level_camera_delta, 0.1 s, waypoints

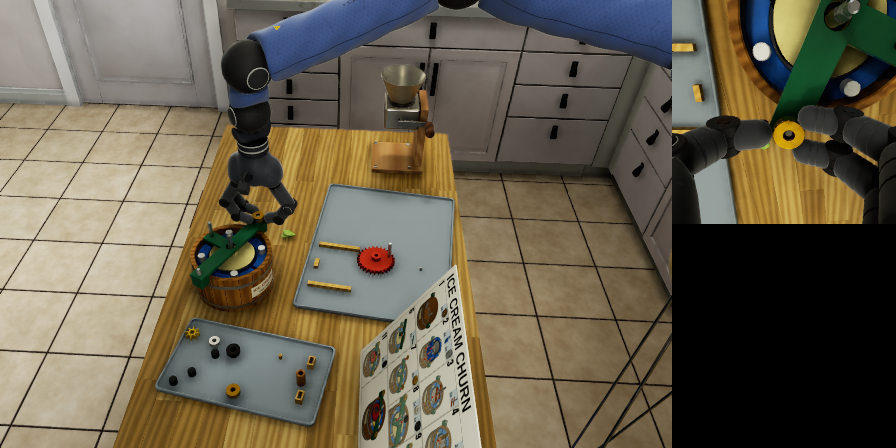R -151 834 931, 0 100 -1, -97 0 25, 18, tips 0 -21 158, 15 20 160, -15 19 159. Base. Camera 947, 1 67 74, 100 -1 0

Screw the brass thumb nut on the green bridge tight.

R500500499501436501506t500498500i500503500m500504500 B500500500
